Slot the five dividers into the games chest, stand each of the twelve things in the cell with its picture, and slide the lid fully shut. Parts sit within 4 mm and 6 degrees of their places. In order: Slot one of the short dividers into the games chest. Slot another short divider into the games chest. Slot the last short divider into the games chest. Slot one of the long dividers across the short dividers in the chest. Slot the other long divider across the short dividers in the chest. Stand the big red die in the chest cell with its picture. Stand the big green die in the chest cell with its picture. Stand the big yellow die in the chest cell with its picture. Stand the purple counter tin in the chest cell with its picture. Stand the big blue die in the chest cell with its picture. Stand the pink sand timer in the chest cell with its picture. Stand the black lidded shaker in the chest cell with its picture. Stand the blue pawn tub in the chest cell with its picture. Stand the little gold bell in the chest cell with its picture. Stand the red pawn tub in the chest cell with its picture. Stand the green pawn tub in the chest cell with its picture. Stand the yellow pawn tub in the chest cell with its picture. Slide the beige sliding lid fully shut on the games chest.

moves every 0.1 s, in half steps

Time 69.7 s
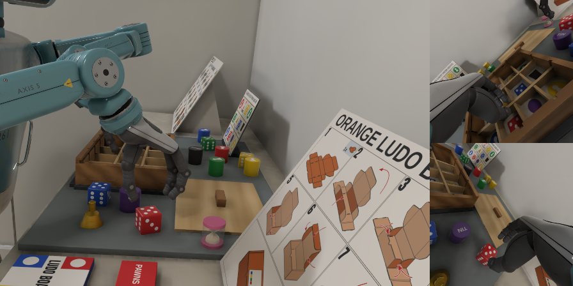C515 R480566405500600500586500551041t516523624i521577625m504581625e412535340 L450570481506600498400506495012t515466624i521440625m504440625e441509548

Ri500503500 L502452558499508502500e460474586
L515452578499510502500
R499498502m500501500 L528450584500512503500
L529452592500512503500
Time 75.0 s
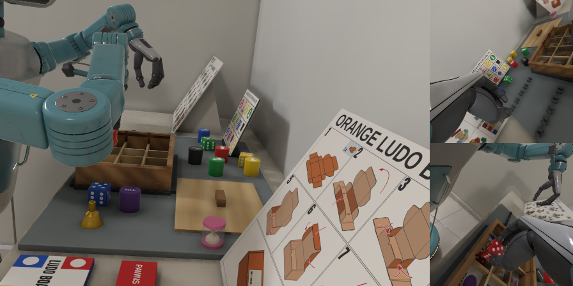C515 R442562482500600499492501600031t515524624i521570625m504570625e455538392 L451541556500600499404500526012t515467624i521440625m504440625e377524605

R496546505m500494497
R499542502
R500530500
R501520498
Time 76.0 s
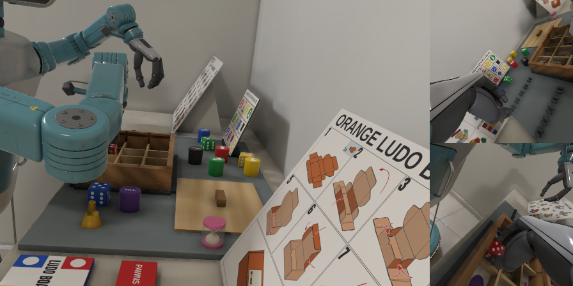C515 R442571483500600500491500600031t515524624i521569625m504570624e454544391 L451541556500600499403501526013t515467624i521440625m504440625e376524605

R502504501t501500500i500499500m500499500e500504500 L555520482502480501500t500512500i500488500m500488500e547478492
Rt500499500i500501500m500501500e500498497 L581532472500470500500t500516500i500484500m500485500
Rt500499500i500502500m500502500 L595536468501464498500t500518500i500482500m500483500
Rt500498500i500502500m500503500 L603542464501462498500m500487500
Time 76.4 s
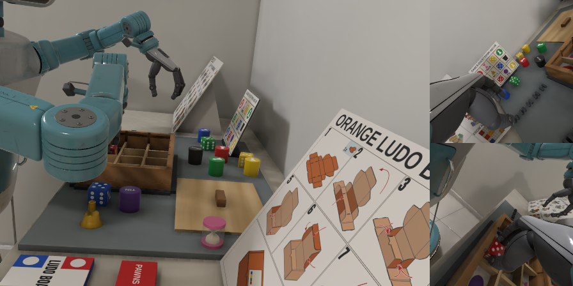C515 R442571483500600500491500600035t516521624i521572625m504571625e454543391 L468548550500600500400500504049t515485624i521421626m504422625e390519602

R501496498t500498500i500503500m500503500 L605542464501462498500
R501480498t500497500i500503500m500503500 L605542464501460498500
R502462491500504500500i500504500 L603542464501460498500
R510456462500516500500t500498500m500502500 L599542466501462498500e596496433
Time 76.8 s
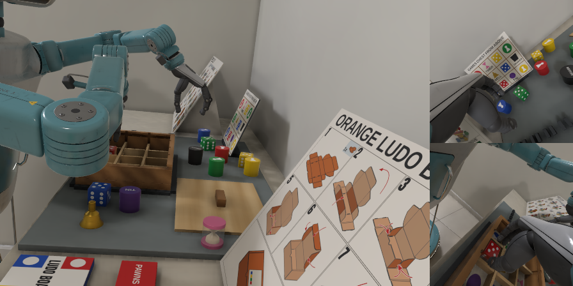C515 R443566481500600500493500600041t515519624i521575626m504575625e454541391 L490557543499600500403499476058t515490624i521417625m504416625e412516591

R518460430500528500500 L592544468501466498500e585500432
R522466411501536498500 L568542475501474498500e559504448
R525468405500540500500t500499500 L542538485500484497500
R524470402500540500500 L519530495
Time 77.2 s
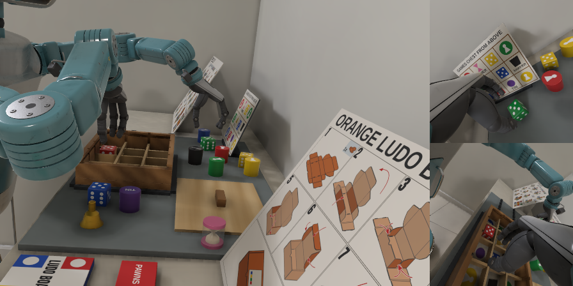C515 R447559463500600500520500598043t515518624i521576626m504576625e448537374 L502565539500600501408500461058t515490624i521417625m504416625e426517580

R526472400500540500500 L507520498500498500500
R526474400500540500500
R526474400499540502500
R527472402499540502500e426476429
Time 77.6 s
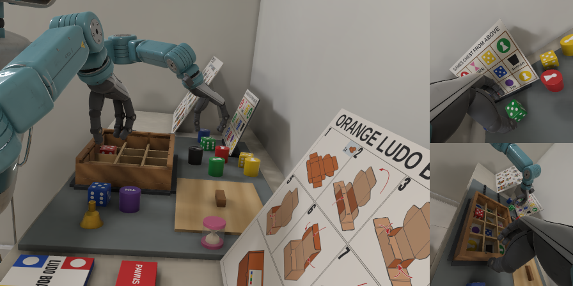C515 R453553442500600501547500588043t515518624i521576626m504576625e435534356 L502567538499600501408500461058t515490624i521417625m504416625e427518579

R527472402500540500500
R524472402500540500500
R526474400497540500500m501501501
R527474402497540500500
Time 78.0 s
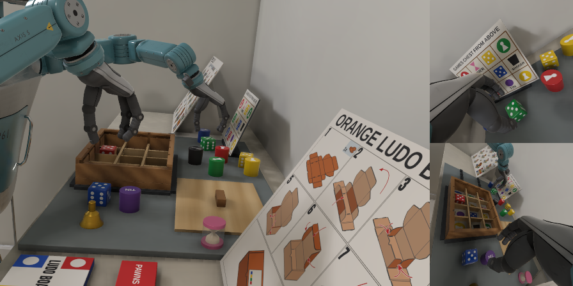C515 R458547421500600500571500571044t515518624i521576626m504576625e418530343 L502567539499600501408500461058t515490624i521417625m504416625e426518579

R527474402500540500500
R524474402500540500500 L500500500
R522476408500538500500
R519480428498530499500
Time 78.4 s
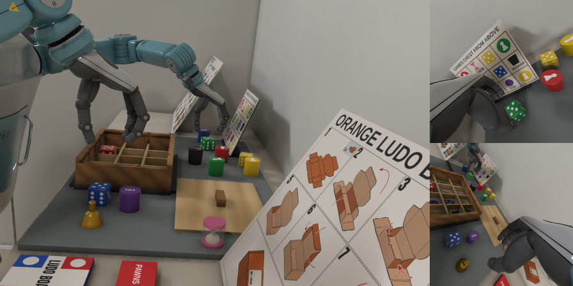C515 R463542401500600501587499549044t515518624i521576626m505577626e405528338 L502567538499600501408500461058t515490624i521417625m504416625e426518579

R514486450497520500500
R508492473497512500500
hold
hold
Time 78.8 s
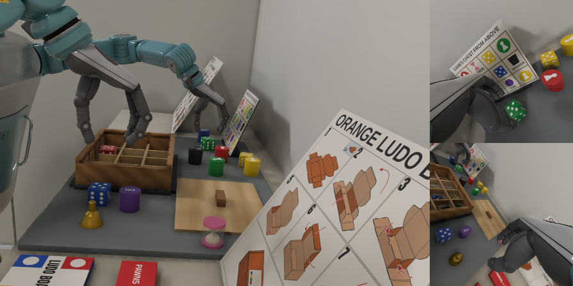C515 R465541396500600500591500542044t515518624i521576626m505577626e403528337 L502567539499600501408500461058t515490624i521417625m504416625e426518579

hold
hold
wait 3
L501516498498500499500t500493500i500506500m501505500
L501530498t500488500i500511500m501511500
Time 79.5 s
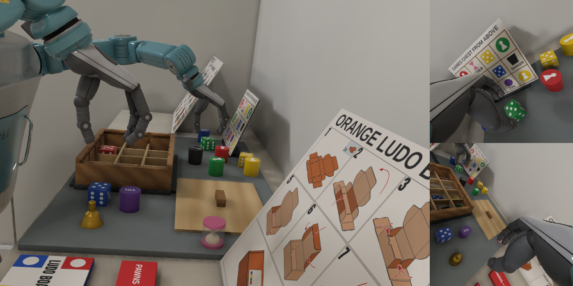C515 R464541397500600500591500542044t515518624i521576626m505577626e403528337 L503569538500600500408500461053t515487624i521420625m504419625e426519579

L501538498498500499500t500487500i500512500m500512500
L500532500t500489500i500511500m500512500
L500520500t500499500i500502500m499500500
Lt501494499i499505499m500500499
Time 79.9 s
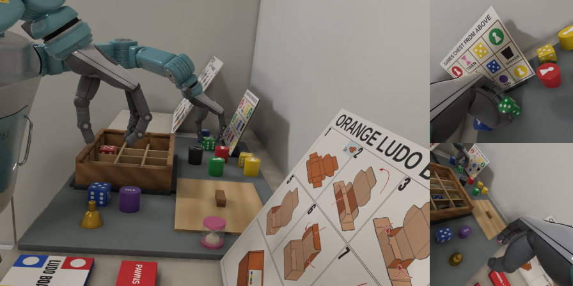C515 R465541397500600500591500542044t515518624i521576626m505577626e403528337 L503574538500600500408500461035t515478624i521429626m504428625e427522580

Lt501486497i499508498m500502499
Lt501483496i499510497m500505499
Lt501483496i500513497m500506499
Lm500506499
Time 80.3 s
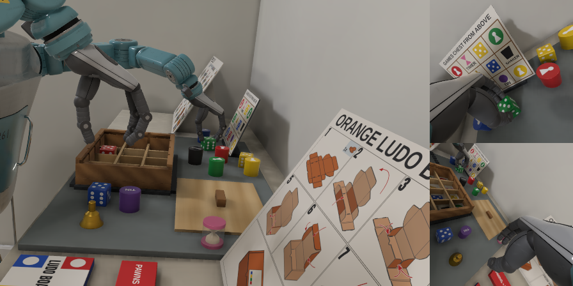C515 R465541397500600500591500542044t515518624i521576626m505577626e403528337 L503574538500600500408500461031t515476624i521430625m504430625e427522580

hold
L500496500t502483496
L500476500
L498448499
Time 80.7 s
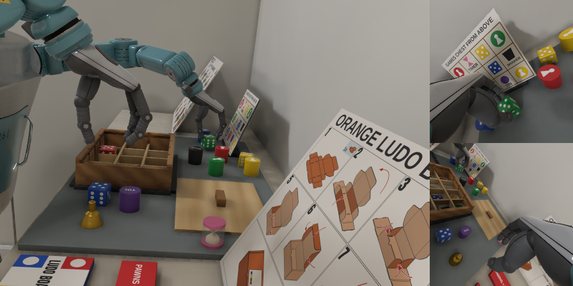C515 R465541397500600500591500542044t515518624i521576626m505577626e403528337 L503571538500600500408500461031t515476624i521430625m504430625e427521580

R499500502 L495418496e495462496
L487402490500502500500e495454493
L467408471500508500500e490454497
L445430451500512500500
